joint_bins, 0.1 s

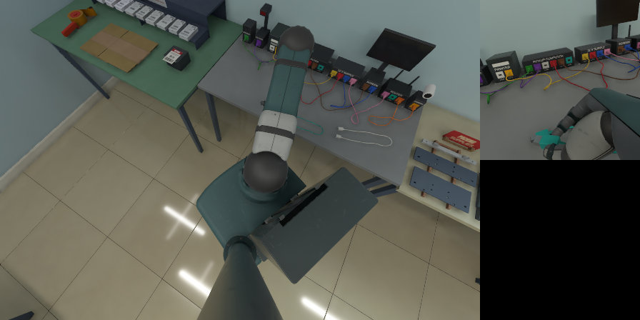R joints 53 68 119 -64 65, 403 -387 67, 75 -9 -65, -15 -99 -4, 4, tips 16 34 124, 16 59 125, 7 45 63. Torso joints 778. Base. Head -38 69. Camera -15 138 903, 29 -22 -93, -61 -79 0

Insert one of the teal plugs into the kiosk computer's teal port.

127 121 133 134 128 0 129 129 128 128 128 128 128 128 128 128 128 128 128 128 128
